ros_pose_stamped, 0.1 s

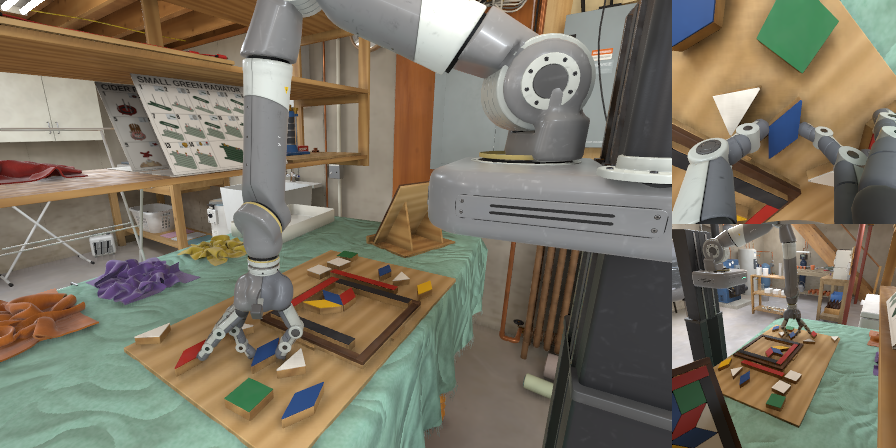R 477 155 831, 5 3 -100, 85 52 5, 38, tips 0 -32 176, 30 116 164, 0 29 178, -30 116 163. Base. Camera 37 599 1259, 50 -83 -26, -86 -51 -2
pose: {position: {x: 0.4775, y: 0.1549, z: 0.8307}, orientation: {x: 0.489, y: 0.872, z: 0.022, w: 0.013}}
gripper: {position: 0.0382}
thumb: {thumb_x: 0.0000, thumb_y: -0.0321, thumb_z: 0.1757}
index: {index_x: 0.0303, index_y: 0.1164, index_z: 0.1635}
middle: {middle_x: 0.0000, middle_y: 0.0294, middle_z: 0.1780}
ring: {ring_x: -0.0303, ring_y: 0.1164, ring_z: 0.1635}
base: {forward: 0.0000, left: 0.0000, turn_left: 0.000}

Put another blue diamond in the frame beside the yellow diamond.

pose: {position: {x: 0.4777, y: 0.1537, z: 0.8526}, orientation: {x: 0.493, y: 0.870, z: 0.022, w: 0.013}}
gripper: {position: 0.0229}
thumb: {thumb_x: 0.0000, thumb_y: -0.0299, thumb_z: 0.1750}
index: {index_x: 0.0303, index_y: 0.1159, index_z: 0.1639}
middle: {middle_x: 0.0000, middle_y: 0.0253, middle_z: 0.1768}
ring: {ring_x: -0.0303, ring_y: 0.1159, ring_z: 0.1638}
base: {forward: -0.0002, left: 0.0000, turn_left: 0.000}
